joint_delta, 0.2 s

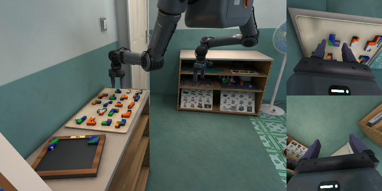R joints -18 43 0 107 -82 -50 96, 267 -379 29, 0 0 -100, 0 100 0, 94. L joints 22 -4 -11 69 31 -91 100, 547 186 49, 0 0 -100, -87 -49 0, 52. Torso joints 502. Base. Camera -403 839 481, 67 -62 -40, -69 -72 -2

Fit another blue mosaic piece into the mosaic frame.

L499499502499499503499500
